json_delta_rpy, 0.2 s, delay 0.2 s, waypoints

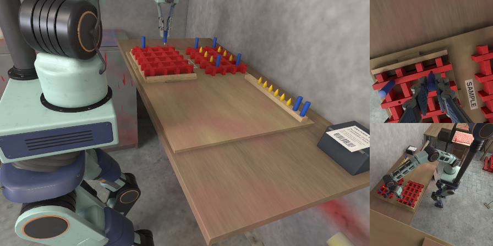R 400 515 980, 1 -1 -100, 100 0 1, 15. Base. Camera 64 -506 1273, 35 73 -59, 93 -36 10

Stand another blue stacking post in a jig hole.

{"arm": {"position": {"x": 0.0, "y": 0.0, "z": -2.0}, "rotation": {"roll": 0.2, "pitch": 0.6, "yaw": 0.3}, "grip": 0.00}, "base": {"forward": 0.0, "left": 0.2, "turn_left": 0.0}}
